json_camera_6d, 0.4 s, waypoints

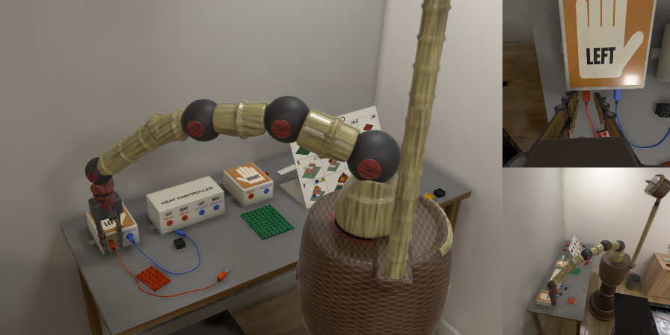R -446 246 1812, 1 85 52, 86 -27 43, 33. Base. Camera 1207, 0 -85 -52
{"arm": {"position": [-0.446, 0.246, 1.812], "rotation": [-0.509, -0.440, 0.740, 0.861, -0.275, 0.428], "gripper": 0.033}, "base": [0.000, 0.000, 0.000]}

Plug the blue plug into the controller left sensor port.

{"arm": {"position": [-0.444, 0.241, 1.806], "rotation": [-0.509, -0.442, 0.739, 0.861, -0.276, 0.428], "gripper": 0.033}, "base": [0.000, 0.000, 0.000]}
